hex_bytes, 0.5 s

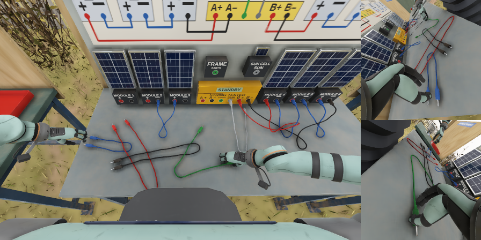R 203 616 212, 1 99 13, -92 -4 40, 33, tips 12 13 105, 18 60 105, 5 58 106. L -415 543 274, -5 99 13, -91 1 -42, 26, tips 13 -20 105, 18 -59 106, 3 -59 105. Base. Head 0 54. Camera 631, 0 82 57, 100 0 0

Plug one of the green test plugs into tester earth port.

7E98106FC800800800ADB7FC83C7FF800800800800800800800800800800800800AD6800800800800800800800800800800800800800800
